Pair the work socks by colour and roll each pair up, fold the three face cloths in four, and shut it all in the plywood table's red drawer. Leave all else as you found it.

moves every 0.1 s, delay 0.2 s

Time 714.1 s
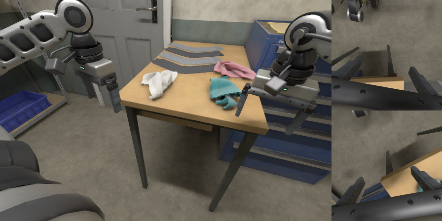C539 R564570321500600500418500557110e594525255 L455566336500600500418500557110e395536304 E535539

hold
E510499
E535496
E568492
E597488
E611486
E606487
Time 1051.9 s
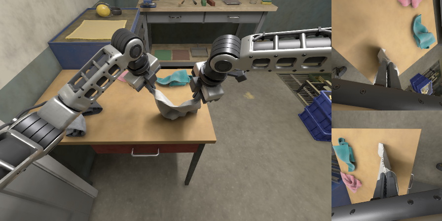C549 R527592343490592537526538411003e596524294 L487592355520592535562461568005e428572290 E500549

R506483497510505502500 L501483489509487495500
R505483497510505502500 L501484489509487496500
R505484497511504501500 L501484489509488496500
R505484497511504501500 L501484489510488496500
R506483496510505501500 L500484489510487496500
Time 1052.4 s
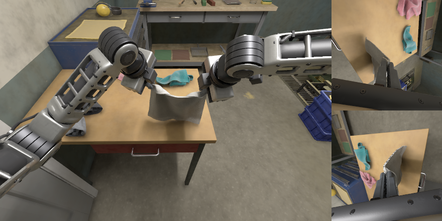C549 R531582341490583555515556418003e603521289 L487582348519583553537444574005e426577287 E500549

R506483496510505501500 L500483489510487496500
R505483497511505501500 L501483489510488497500
R505483497511505501500 L501483488510488497500
R506483496510505501500 L500483488510487496500
R506483496510504502500 L499483488509487496500
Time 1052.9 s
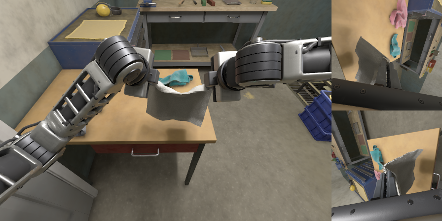C549 R533574339493572569509570429003e606520286 L487574343511571569518430569005e428579285 E500549

R505485496510504502500 L499485489509488496500
R503491498506503501500 L500490494506493498500
hold
hold
R500500500 L500500500
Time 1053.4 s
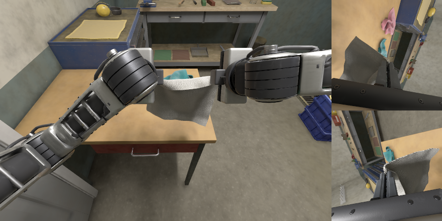C549 R536565337497558582501582442003e608520284 L487565336499558582499418557005e433580286 E500549

hold
R500499500501500500500
hold
hold
hold
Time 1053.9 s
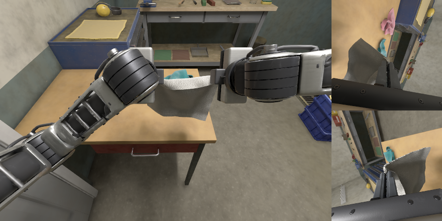C549 R536565337497557582501582443003e608520284 L487565336498558582499418558005e433579286 E500549

hold
hold
R502508496498500500500 L499508495499499500500
R505516491497500499500 L498516491497499500500
R506519489497500499500e502504498 L498519489496500500500
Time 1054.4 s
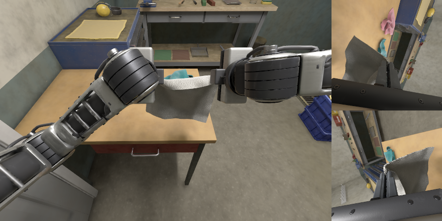C549 R536565337497557582501582443003e608520284 L487565336498558582499418558005e433579286 E500549

R505518489496500500500 L498519489496500500500
R505518490496500500500 L499519488496499499500
R505519491496500499500 L499519490496499500500
R503517500495500499500 L499518500495500500500
R501516509494500500500 L498517510494500500500
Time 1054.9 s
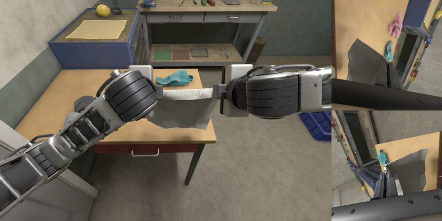C549 R539574332498562578502578438003e610524283 L486574331498563578498422563005e431584281 E500549

R500516515494500500500 L499516515494500500500
R500515515494501500500 L500515515494500500500
R500515514493501500500 L499515514494500499500
R500515515494500500500 L499515515493500499500
R500516517494500500500 L499516517493500500500
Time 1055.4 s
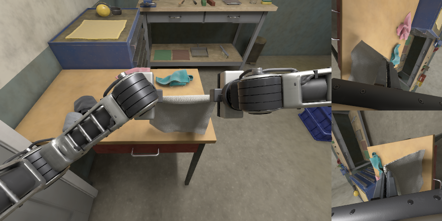C549 R539583336498570571502571430003e608526284 L486584335498570571498429570005e430586279 E500549

R501517518494500500500 L500516518494500500500
R500517519494500500500 L499516519494500500500
R500516519493500499500 L499516519494500500500
R500516519493500499500e488500510 L500516519494500500500
R500516519494500500500e489501509 L500516519494500500500
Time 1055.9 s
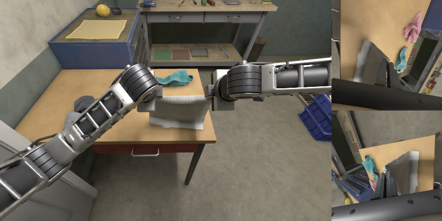C549 R539592346498578563502563422003e605528288 L486592344498578562498438578005e431585280 E500549

R500515518495500500500e490503508 L499515519495500500500
R500514517496500500500e489503508 L499513518496500499500
R501513517496501500500e489504508 L499513517496500500500
R501512517496501500500 L500513518496500500500
R500513517496500500500 L500512518496500500500
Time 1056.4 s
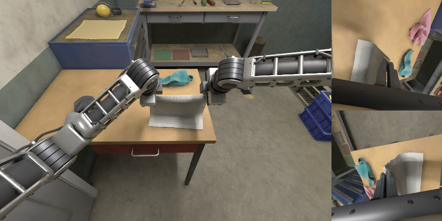C549 R539600355499584555503555416003e598530293 L485600353498584554498446584005e434583283 E500549

R500514517496500499500 L499513517496500500500
R500513517496500499500 L499512517496500500500
R500513517496500500500 L499513518496500500500
R500513519496500500500 L499513519496500500500
R500513520496500500500 L499513521496500500500
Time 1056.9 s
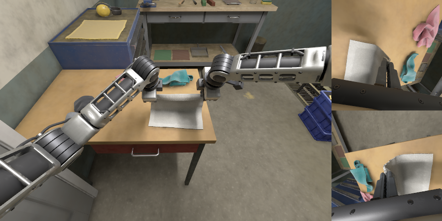C549 R539607364499588548503548412003e591533297 L485608362499588548498452588005e438579287 E500549

R500514521496500500500 L500512522496500500500
R500514521496500500500 L500513522496500500500
R500513521497500499500 L500513522497500500500
R500512520497500499500 L499512520497500500500
R500507512 L499507512
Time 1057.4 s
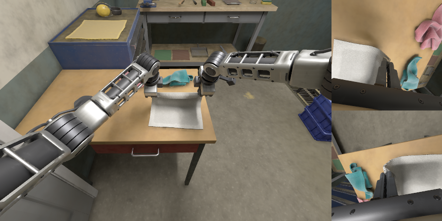C549 R538615376499591540503540409003e581539301 L485616374499592540497460592005e446573292 E500549

R501502504499501500500
hold
hold
hold
hold
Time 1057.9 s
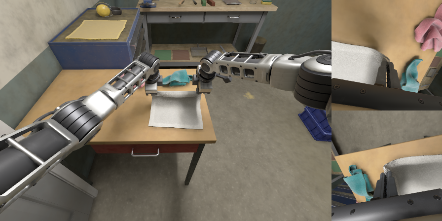C549 R538619381499593538502538407003e574543303 L485619380499593538497462593005e451567295 E500549

hold
R500497492501501500500 L500497495500501500500
R500494484502503500500 L499495489501503500500
R501492480502504500500e519486496 L499495486502504500500
R500491481502504500500e516485496 L499495486502504500500
R500492481502504500500 L500495487502504500500
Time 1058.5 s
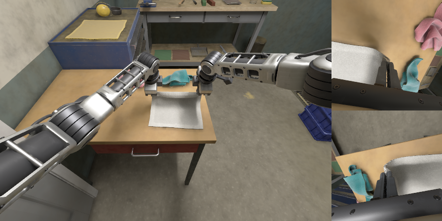C549 R538618378500592539501539408003e578541302 L485618377500592539499461592005e448570294 E500549

R500494480501504500500 L500496487502504500500
R500498480501503500500 L499499486502502500500
R500504479502501500500 L499503485502501500500
R500506479502500500500 L500505485502500500500
R500506479502500500500 L500505485502500500500
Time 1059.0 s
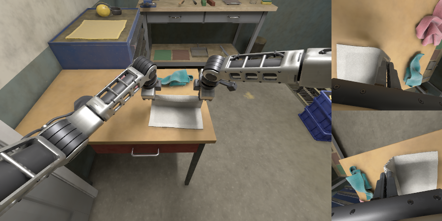C549 R538614367502590543495543410003e586536300 L485616370503590543505457590005e441577289 E500549

R500506479502501499500 L499505485502500500500
R500507479502501499500 L499506485502500500500
R500510481502500500500e505503497 L499508486
R500512483 L499510487502500500500
R500513484501500500500 L499511488
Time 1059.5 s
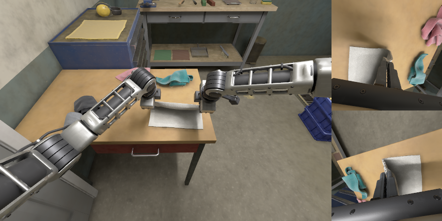C549 R538617356503588547495547412003e592537297 L484618362503589546505454588005e436583283 E500549

R500513484 L499511488501500500500
R500513484502500499500 L499510488502500500500
R500513485 L499512489
R500515491501501500500 L499514494
R501517498 L499516499
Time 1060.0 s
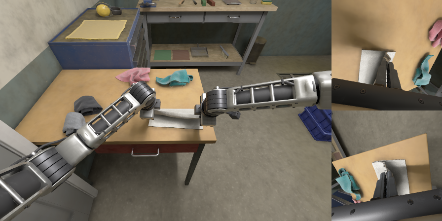C549 R538624347503587549495549413003e594540295 L484624355503587549505451587005e433588277 E500549

R501518502 L499517501
R501516502 L500516501
R501510501 L500510501
hold
hold
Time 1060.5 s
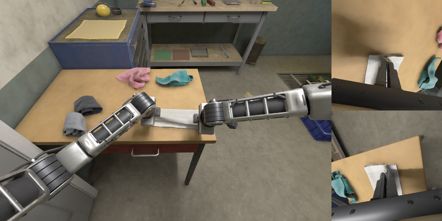C549 R538632345503587550495550413003e592546295 L484632353503587549505451587005e433590274 E500549

hold
R501496505495500500500 L499495508496500501500
R501493509491500500500 L500491513492500502500
R500498507493500500500e493491506 L500497509493500501500
R500506501 L500506501
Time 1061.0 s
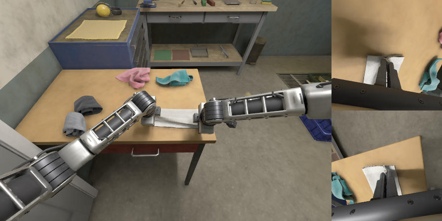C549 R538632347503589546495546411003e592546295 L484632356503589546505454589005e434589276 E500549

R501505499 L499506498
R501502500
hold
hold
R501499500500500500510 L500500500500501500510
R501499500500500500520 L500499499500501500518
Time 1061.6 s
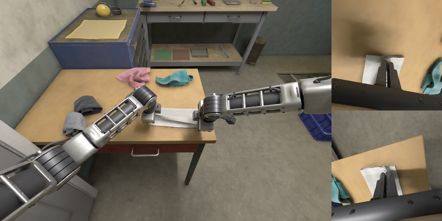C549 R537633347502591542495542410003e590544297 L484633356502591542505458591005e436587279 E500549

R500498500
R499498499500501500511 L501498499500500500512
R500498499
R500498499 L501499499
hold
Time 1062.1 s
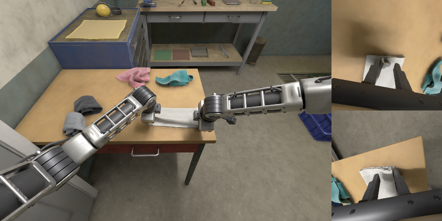C549 R538633347503591542494542410034e591544296 L484632356503591542506458590035e436587278 E500549

hold
hold
R500488496500500500503 L499488497500500500503
R500476493500499500506 L498476493500500500506
R501471491 L497471492
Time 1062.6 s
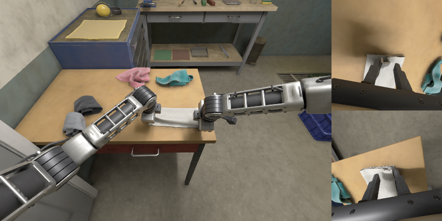C549 R538632346503591542494542410034e591544296 L484632355502591542506458591036e436587278 E500549

R501474491 L497475493
R500484495 L498485496
L499495498
hold
hold
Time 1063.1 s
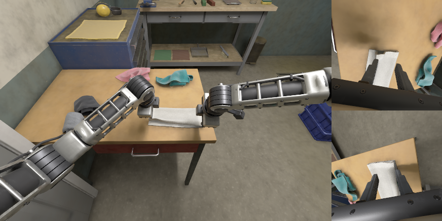C549 R538620342502591542495542410040e596537294 L483620352503591542506458590041e432586279 E500549

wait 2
R497505505497500500490 L504505503498500500490
R494510510495500500480 L508510506495500500480
R492512512494500500500 L509512508494500500500
R492511512493500501490 L509511507494500500490
R492511512493500501500 L509511507494500501500
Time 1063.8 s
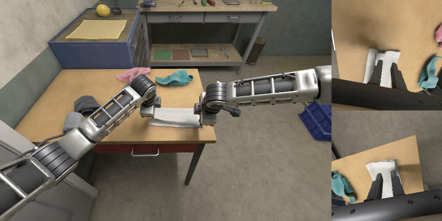C549 R536623345502593538495538408020e593538296 L485623354502593538506462592021e435585280 E500549

R493512512494501500490 L509511507493500501490
R493512512494501500500e480505508 L509512506493500500500
R493511511494500501500 L508511506494499500500
R496512508496500501500 L505512505496500500500
R499514503497500500500 L502514503497500500500
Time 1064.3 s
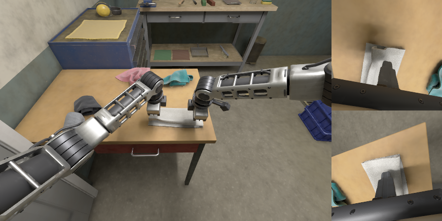C549 R532629352502597526494526404000e583542300 L490629358502597526506474596000e444581286 E500549

R500514501498500500500 L499514502498500500500
R500513502498500500500 L500513502498500500500
R500509501 L500508501
R500503500 L500503500
hold
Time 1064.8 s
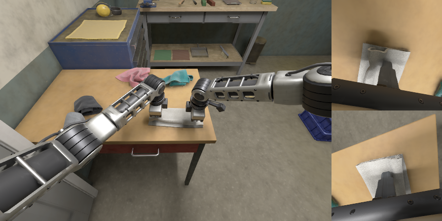C549 R532636354502598520494520402000e578547301 L491636359501598521506479598000e450578288 E500549

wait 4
L500502500
hold
hold
R500502501
R501501506 L500502505
R501501511 L500501510
R501501514 L501501513
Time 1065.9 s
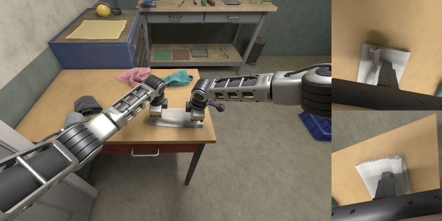C549 R532637354502598521494521402000e578547301 L491636359501598521506479598000e450578288 E500549

R501500515 L501500513
R501500514 L501500513
R502500514 L500500513
R501500509 L500500509
R501500504 L500500504
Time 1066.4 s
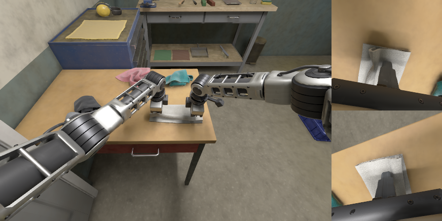C549 R532636361502598520494520402000e574549302 L491636365501598521506479598000e455572292 E500549

hold
hold
hold
R500501500 L500501500
R500502500 L500502499
R501502494 L502502493
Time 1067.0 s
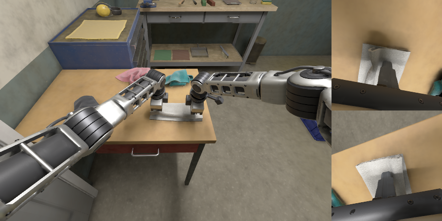C549 R532636363501598521494521402000e572549302 L491636367501598521506479598000e457570293 E500549

R503502488 L503502486
R504503484 L503503482
R504504483 L503504481
R504504483 L504505481
R504505483 L503505481
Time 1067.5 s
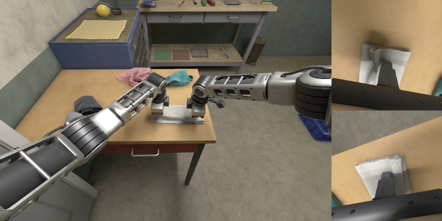C549 R533637358501598521494521402000e576549301 L492636362501598521506479597000e454575290 E500549

R504505482 L503505480
R505506481 L503506479
R505507481 L504507479
R505507482 L503507480
R504507487 L501507486
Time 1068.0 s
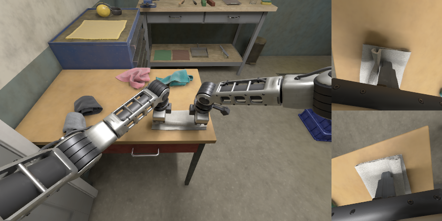C549 R535637350501598522494522403000e583547300 L495637352502598522506478597000e449582285 E500549

hold
hold
hold
R503501494497499500513 L496500494497499501513
R504495491496498500527 L493494491495498501527
R504490490495497499500 L491489492495498501500
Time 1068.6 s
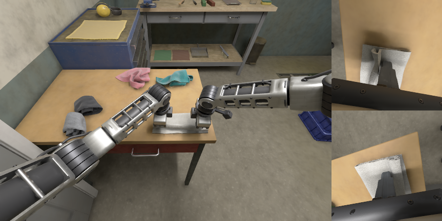C549 R536637347501598522494522403000e586547298 L495637349502597522506478597000e447585282 E500549

R503487492495497499513 L491486493496498500540
R503485493496498500500 L492485493496497500500
R503486493497498500500 L492487493496497500500
R502491496498499500500 L495491496
hold
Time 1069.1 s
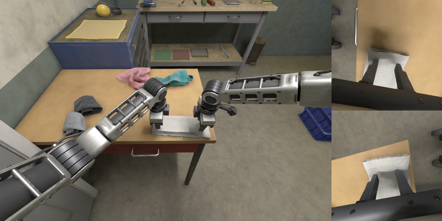C549 R538631342501599514498514401040e589543297 L491631344500599514502486599040e444585282 E500549

hold
hold
R493499501500506501503 L491496501502500501500
R485497502500513501500 L481492503504500500500
R482496502500517501500e486499507 L476491504505500500500
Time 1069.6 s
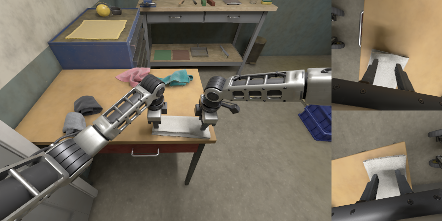C549 R538629341501599513499513401040e590542297 L490629343500599513501487599040e443585282 E500549

R481496502500517502500e487498506 L477491504505501500500
R483496502500516502500 L478490504505500500500
R483496502500516501504 L478490505505500500500
R482496502500517501500 L477491504505500500500
R482496502500517501500 L477491504505500500500
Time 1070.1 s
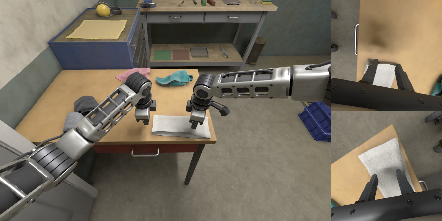C549 R529627342501599512471512405043e584542300 L479624345500598521501479598040e433586279 E500549

R482496502500516502500 L477490504504500500500
R483496502500516502503 L477490505504500500500
R483496502500516501500 L477490504505500500500
R482496502500516501500 L478491504505500500500
R482499501501516501500 L481493503504500500500
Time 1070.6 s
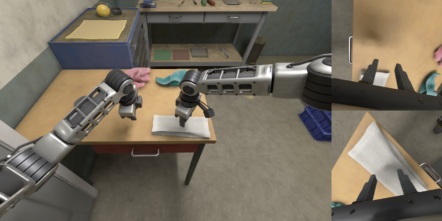C549 R520625343503599511443511419050e576544302 L466619347500595530501470595040e423585276 E500549

R483503502501516501500e483502503 L485495503503500500500
R483504502501516501500e482501503 L487496504503499500500
R483504503501516501503 L487496504503499500503
R483504502502516501500 L487496503
R484504502502516501500 L487496503502499500500
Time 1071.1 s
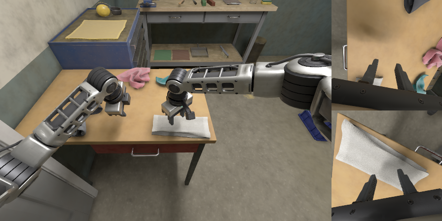C549 R510625344504599511421510440050e567544304 L456615349500593537501463593040e415584273 E500549

R484505502501516501500 L487496503503499500500
R483505502501515501500 L487496503503500500500
R482504502501515501500 L487496503503500500500
R483504502501516501500 L487496503503499500500
R484504502501516501500 L487496503502499500500
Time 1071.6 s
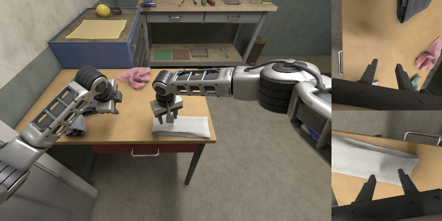C549 R501627345506599512406510466053e556548304 L449612350499591541500459591043e411583271 E500549

R483504502502516501503 L487496503502499500503
R483504502502516502500 L487496503503499500500
R484503501501515502500 L487496503
R490502501501509501500 L492498502501500500500
hold
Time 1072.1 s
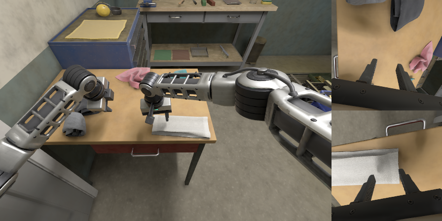C549 R492629346508599512400508496056e545551302 L442610352499589546498454589046e406582268 E500549

hold
hold
hold
hold
hold
R500507501
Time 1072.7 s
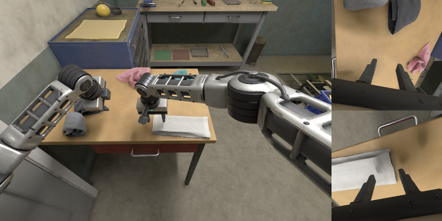C549 R490630346508599512400507504056e542552302 L440609353499588547498453588046e405582268 E500549

R501514501
R501517500499500499500
R501516501
R500510500
hold
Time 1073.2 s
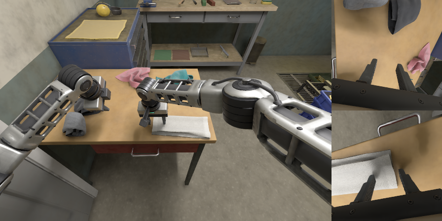C549 R490635346509599511400508504056e540555300 L440609353499588547498453588046e405582268 E500549

hold
hold
R501501500500500500488
R504501500
R506501500501501499483
R506501500500501498500
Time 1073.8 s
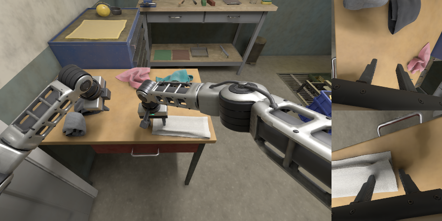C549 R490637346509599512400509504051e539556299 L440609353499588547498453588046e405582268 E500549

R506502500500500497490
R507502500500500496500
R507502500500500495490
R508503500499500494490 L500500500
R506503500499500496492
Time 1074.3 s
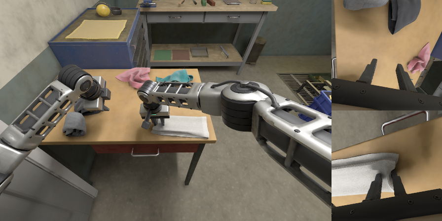C549 R493637346513598512401513505024e540556300 L440609353499588547498453588046e405582268 E500549

R504502499500500498492
R503503499500500499495
R502504500500500500495
hold
hold
